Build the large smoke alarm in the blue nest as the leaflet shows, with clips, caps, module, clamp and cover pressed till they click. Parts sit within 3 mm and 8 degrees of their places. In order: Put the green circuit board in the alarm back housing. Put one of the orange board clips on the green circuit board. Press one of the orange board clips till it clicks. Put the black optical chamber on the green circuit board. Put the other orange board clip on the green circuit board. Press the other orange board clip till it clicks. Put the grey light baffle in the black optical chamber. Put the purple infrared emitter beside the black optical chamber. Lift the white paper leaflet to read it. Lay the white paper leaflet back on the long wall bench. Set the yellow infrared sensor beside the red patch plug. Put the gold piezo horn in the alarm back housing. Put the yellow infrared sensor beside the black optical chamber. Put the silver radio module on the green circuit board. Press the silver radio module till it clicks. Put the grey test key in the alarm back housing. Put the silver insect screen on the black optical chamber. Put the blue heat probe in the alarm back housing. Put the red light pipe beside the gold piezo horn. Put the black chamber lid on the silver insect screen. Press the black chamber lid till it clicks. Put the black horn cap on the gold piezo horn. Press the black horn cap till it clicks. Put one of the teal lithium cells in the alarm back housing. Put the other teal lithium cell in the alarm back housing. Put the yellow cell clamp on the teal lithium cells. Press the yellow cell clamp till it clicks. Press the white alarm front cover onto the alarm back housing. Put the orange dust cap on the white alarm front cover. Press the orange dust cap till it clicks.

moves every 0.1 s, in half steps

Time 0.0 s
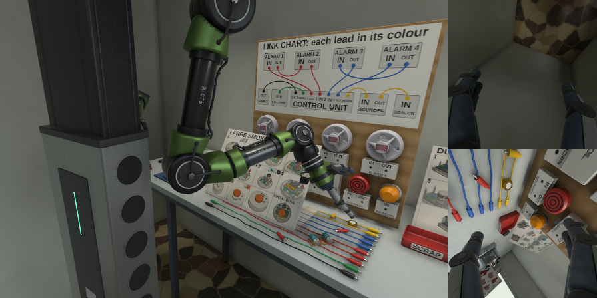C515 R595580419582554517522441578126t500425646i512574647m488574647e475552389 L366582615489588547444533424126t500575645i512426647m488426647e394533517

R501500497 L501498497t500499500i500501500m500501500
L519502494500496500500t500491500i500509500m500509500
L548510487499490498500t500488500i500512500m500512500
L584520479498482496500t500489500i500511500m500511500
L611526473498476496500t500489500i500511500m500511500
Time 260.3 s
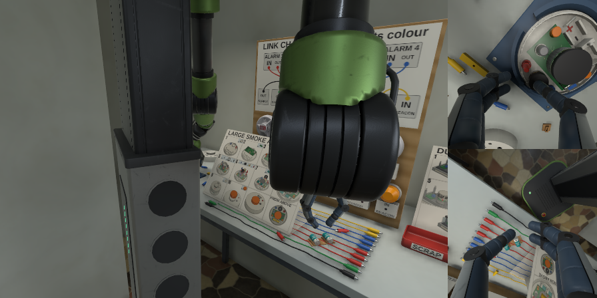C515 R561584383498600496400498505021t500480645i512518647m488518646e523514305 L460606545502600500400502505037t500527645i512473646m488473646e480516465

L501518498
L501520498
Lt500502501
L501516498
L502502497t500503502
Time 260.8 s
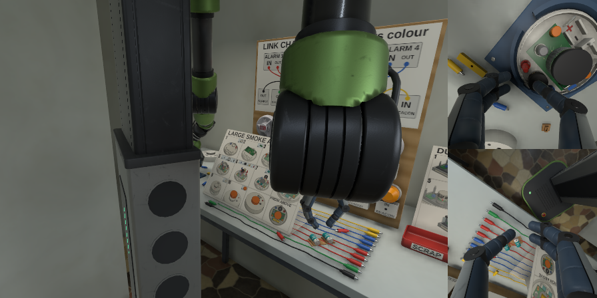C515 R561584383498600496400498505021t500480645i512518647m488518646e523514305 L460607545501600500400501505036t500526644i512473646m488473646e480516466

L504484498t500504502
L504466498
L501452498
L499460497t500499500
L500476496
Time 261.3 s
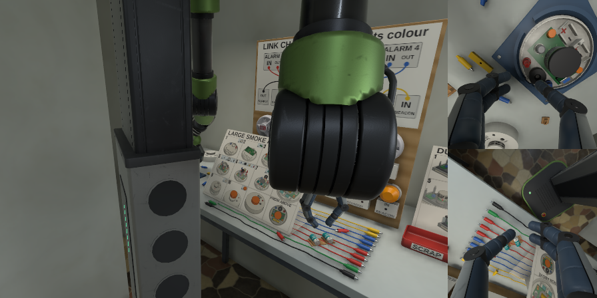C515 R561584384498600495400498505021t500480645i512518647m488518646e523514305 L461600545503600500400503505039t500529646i512473646m488473646e481517462

hold
Lt500499499
hold
L498500499
hold
hold
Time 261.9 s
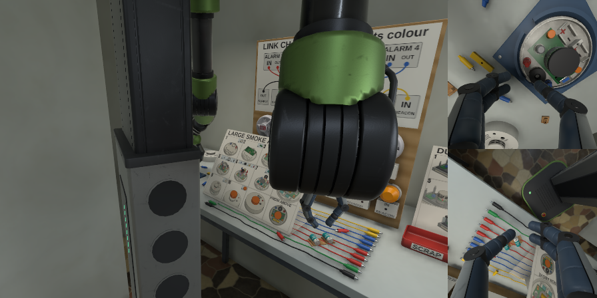C515 R561584384498600496400498505021t500480645i512518647m488518646e523514305 L461600545503600500400503505037t500528645i512473646m488473646e481517462

L498500499
hold
hold
hold
R502482501500514500500 L513472494t500496500i500504500m500504500
R506468506500532500500 L530444488i500505500m500505500
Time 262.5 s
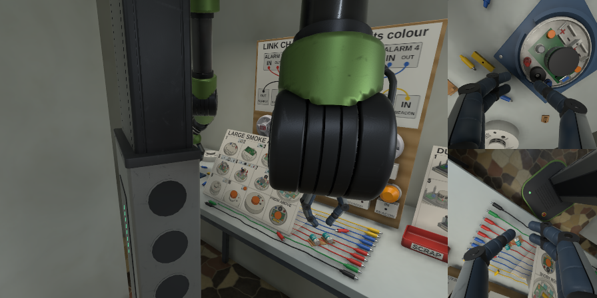C515 R562582384498600496400498509021t500480645i512518647m488518646e523514305 L462597545503600500400503505035t500526645i512475646m488474646e481517462

R512472512501554498500 L553420478502500501500t500496500
R516488516501572498500 L569410469t500496500i500505500m500505500
R519504518501584498500 L584402464503500499500t500496500i500504500m500505500
R520512521503592499500 L596396459503500499500t500499500i500501500m500501500
R520516521510592499500 L602396453503500499500t500494499i500504499m500504499
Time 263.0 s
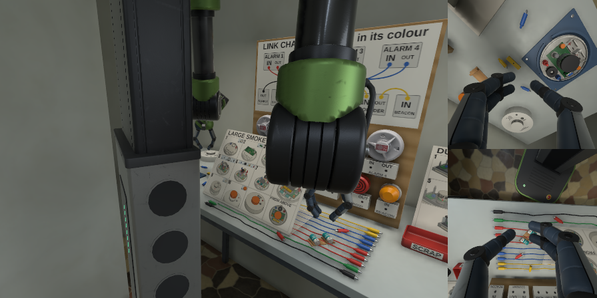C515 R565581388497600499422498563021t500480645i512518647m488518646e525518317 L479577538502600502400502505024t500522645i512480646m488480646e483520452

R519518523518590497500 L605396448503500499500t500498500i500501500m500501500
R518518520529588494500 L607400445507504500500t500493498i500506499m500506499
R519518518536586494500 L606402439514510499500t500501500i500499500m500499500
R518518517540586496500 L604404434527522497500t500501501i500499501m500499501
R516516516538586499500 L602408426538530495500i500498501m500498501
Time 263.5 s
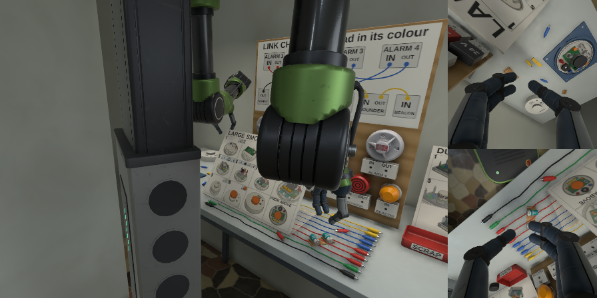C515 R570585394507597522477480595021t500480645i512518647m488518646e524519321 L502555527503599514401501513020t500519645i512482646m488482646e484521442

R516516516533590503500 L600412417542532492500
R516514516528590507500 L596418408538530490500
R515514518523592512500 L590432395535530484500
R514514520519592516500 L577448381532532477500
R514514520514592520500 L558470367526530469500
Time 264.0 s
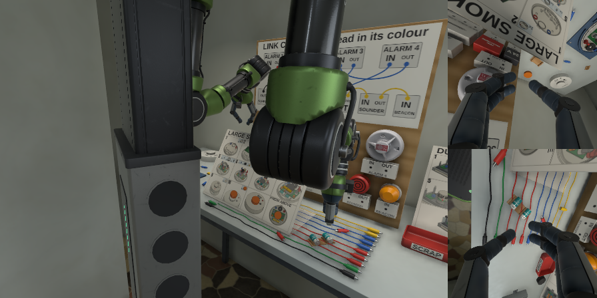C515 R574589398520593531544463582021t500480645i512518647m488518646e522519324 L523540505518590540407503536021t500519646i512481647m488482647e470519426

R515514518509592524500 L536490356515526463500
R515512518502592529500 L513516352496516456500
R516514521495590532500 L493536354477504456500
R518514525487588534500 L477554358457488467500
R521518527481584535500 L467564364443478478500
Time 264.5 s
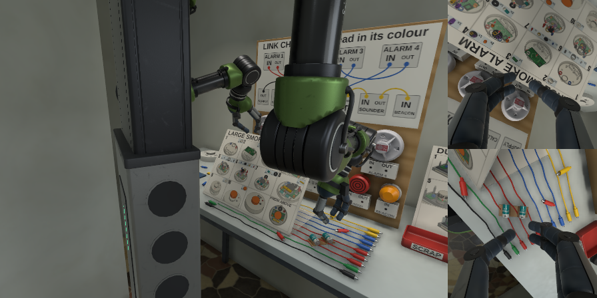C515 R577592403515598515592480533021t500480645i512518647m488518646e528521334 L524545474544584530413532537020t500519646i512481647m488482647e439508418

R522524525479578536500 L459570369441476486500
R522534522478572533500 L453574372444480488500
R516550516485558521500 L448574372448484486500
R510560511494544510500 L445572370453488486500
R504548505498526503500 L446570368453488505500
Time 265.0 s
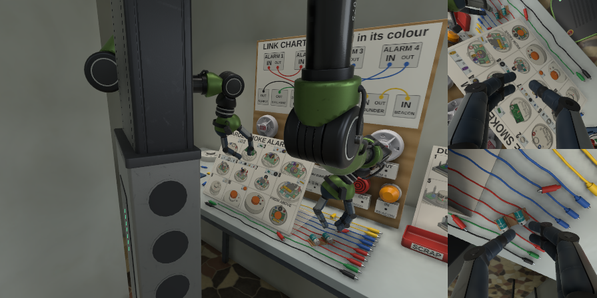C515 R580602406500600500599500488021t500480645i512518647m488518646e540520346 L515561445551586504414550509021t500519646i512481647m488482647e421496419

L450564368454490526500
R501506503501504498500 L457558380465494540500
L465552391477500540500
L468546405485502529500
R501500498 L470540413488502512500
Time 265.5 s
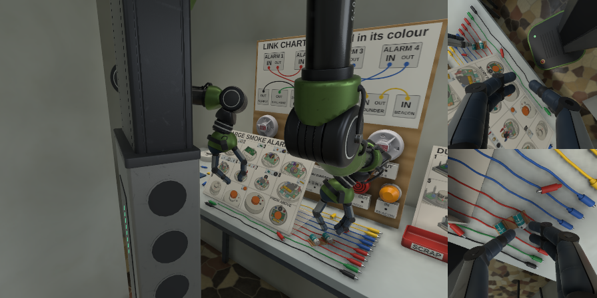C515 R581604407500600500599500485021t500480645i512518647m488518646e540520347 L507573421530594487405530498020t500519646i512481647m488482647e424500452

L477526437
L484514465
hold
hold
hold
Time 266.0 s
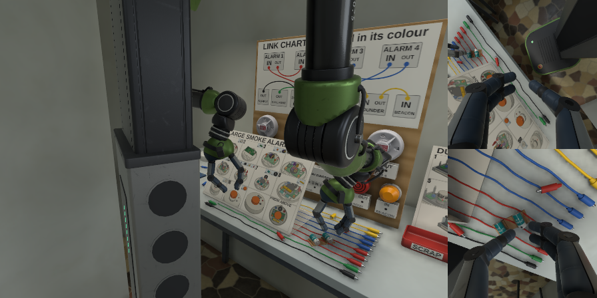C515 R581604407501600500599499485021t500480645i512518647m488518646e540520347 L504575415531594484405530497020t500519646i512481647m488482647e430500466

R497510494502504501500
R494522490501508503500
R494532490499508502500
R495536492500506500500
R498532496
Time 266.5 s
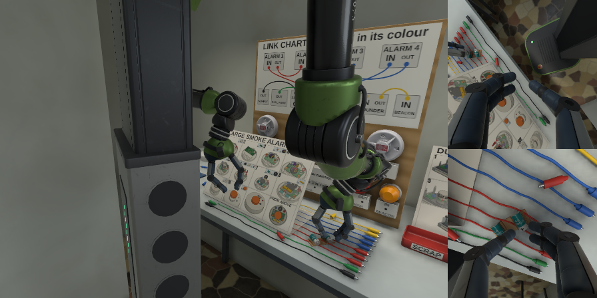C515 R580610406500600500598500481021t500480645i512518647m488518646e541520347 L504575415530594484405530497020t500519646i512481647m488482647e430500465

R498528496
R498518499
hold
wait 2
Rt500504500i500495500m500496500
R501498498m500495500
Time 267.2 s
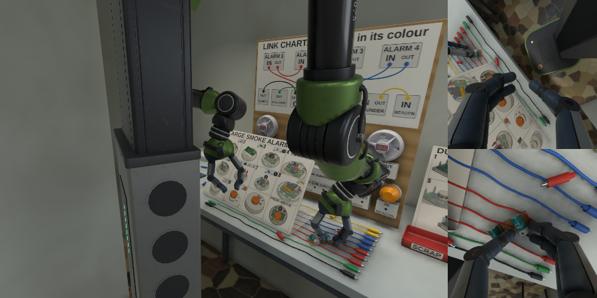C515 R580613406500600500598500480020t500481645i512518647m488518647e541520347 L504575415530594484405530497020t500519646i512481647m488482647e430500465

Rt500505500i500494500
Rt500505500i500494500m500495500
Rt500505500i500500499m500495500
Rt500501500i500497499m500499500
Rt500503498i500495498m500499499
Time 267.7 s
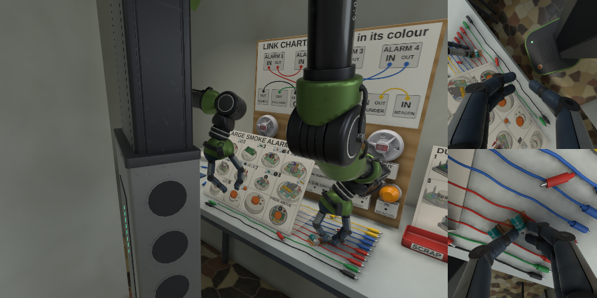C515 R580613406500600500598500480010t500486646i512515647m488511647e541520347 L504575415530594484405530497020t500519646i512481647m488482647e430500465

hold
Rt500504498i500493498m500498499
R498494499t500504499
R498488499
R498480499
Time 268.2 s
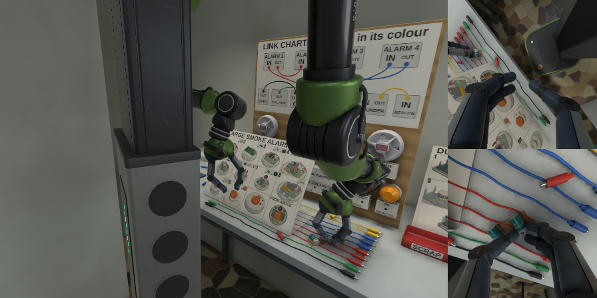C515 R580612406500600500598500480008t500486645i512514647m488509646e541520347 L504575415530594484405530497020t500519646i512481647m488482647e430500465

R498472499
R498462499
R498456499
R501466498
hold
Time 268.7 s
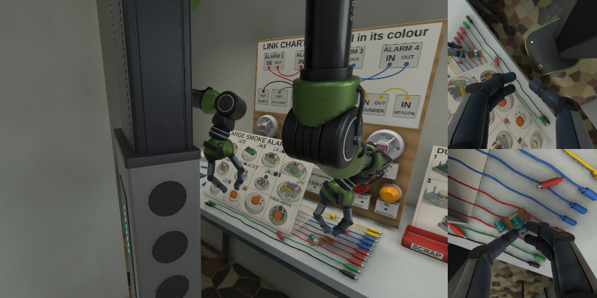C515 R580604406500600500598500480008t500486645i512513647m488509645e539520345 L504575415530594484405530497020t500519646i512481647m488482647e430500465

R499496497
hold
hold
R504472489 L530506488502496501500
R511448474 L563514477502492504500
R528446440501502498500 L598522465506486506500
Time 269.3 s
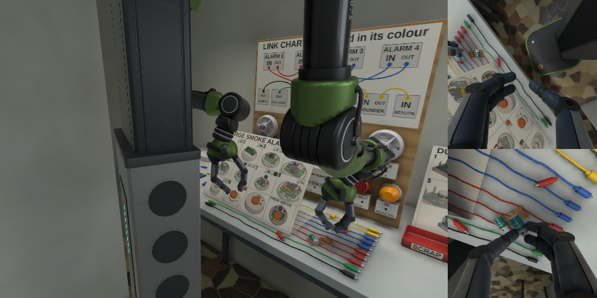C515 R581600404500600500598500480008t500486645i512513647m488509645e538520343 L509577414530594485405530495020t500519646i512481647m488482647e434504462

R543462407501502494500 L618528461507482509500
R558478379503506488500 L637536458510476511500
R563484365504508481500 L649546460511470513500
R563490365505508480500 L652556467513464517500
R556500378502506480500 L649564479514458520500
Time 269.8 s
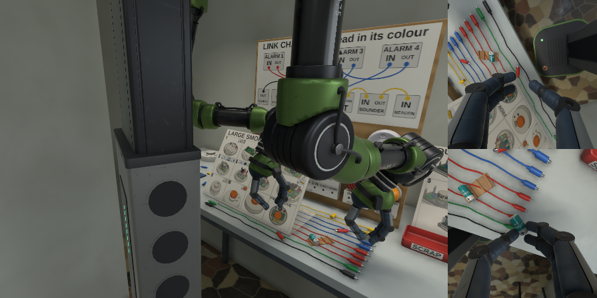C515 R593594380509600504597492476008t500486645i512514647m488509645e529521337 L538586406523597497405522479020t500519646i512481647m488482647e463519444

R541528411497500494500 L640570499515450525500
R525552445493496508500 L630574516514444527500
R513546475493494512500 L609572527511448528500
R505524491 L589564527509456524500
L553542520505472515500
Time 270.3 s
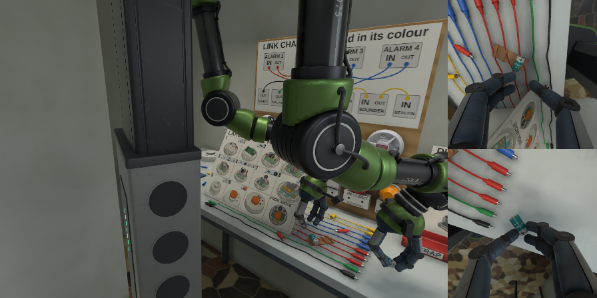C515 R600601368507600502597493478008t500486645i512514647m488509645e533521338 L565602409501599511416507446020t500519646i512481647m488482647e499519432

R496500500
L498504503500496500500
L495498501
hold
hold
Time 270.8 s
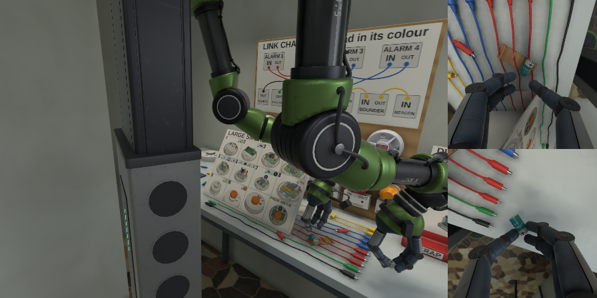C515 R599601367507600502597493478008t500486645i512514647m488509645e533521338 L568604410497599512420505441020t500519646i512481647m488482647e505518432

hold
L500500500
R499500502 L499500502
hold
hold
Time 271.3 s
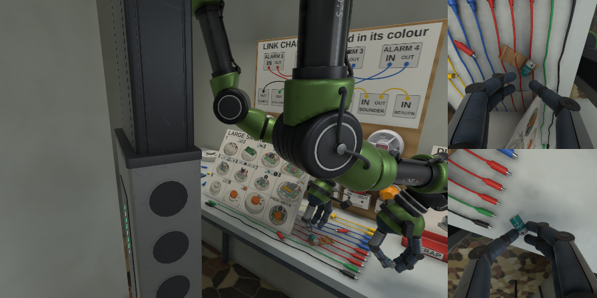C515 R599602368507600502597493478008t500486645i512514647m488509645e533521339 L568604410497599512420505441020t500519646i512481647m488482647e505518432

hold
L497510498500502500500
L495522497500504500500
L493532496
L494534499
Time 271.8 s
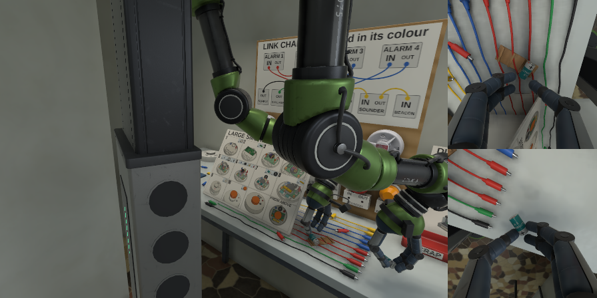C515 R599602368507600502597493478008t500486645i512514647m488509645e533521339 L568607410498599512419505442020t500519646i512481647m488482647e506517431

L496530500500502500500
L497524501
L497516501
L497508501
hold
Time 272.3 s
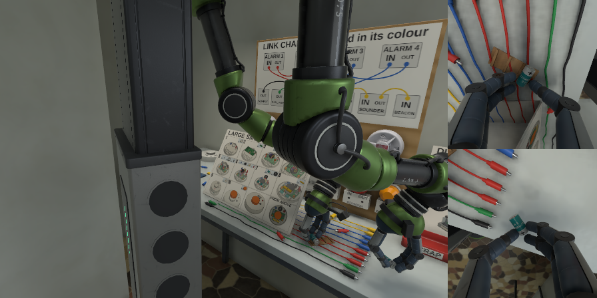C515 R599602368507600502597493478008t500486645i512514647m488509645e533521339 L568613410497599512418505443020t500519646i512481647m488482647e509517430

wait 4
L497498501
L496498500
hold
hold
hold
Lt500495500i500505500m500505500
L500498500
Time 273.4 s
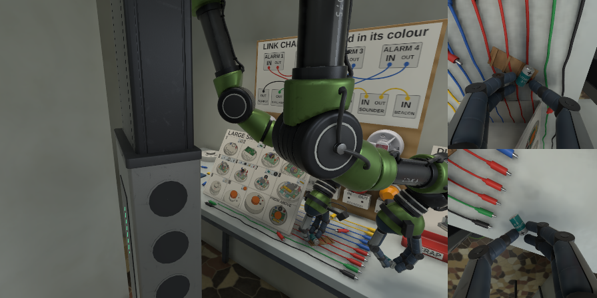C515 R599602368507600502597493478008t500486645i512514647m488509645e533521339 L567613410498599512418505443019t500519646i512482647m488482647e508517431

Lt500495500i500506500m500506500
Lt500495500i500506500m500506500
Lt500497499i500502499m500502499
Lt500495498i500504498m500502499
Lt500496498
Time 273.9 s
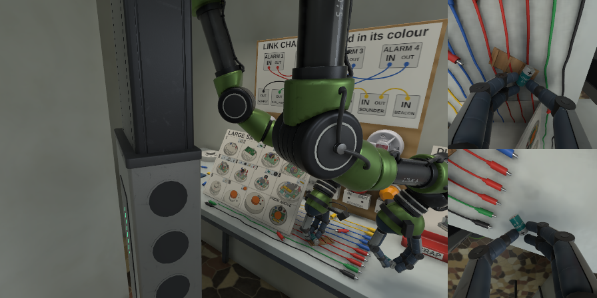C515 R599602368507600502597493478008t500486645i512514647m488509645e533521339 L568612410498599512418505443009t500514646i512485647m488489646e508517430

L499496502t500495498i500507498m500503499
L499490502t500496499
L497480501
L497470501
L497460501
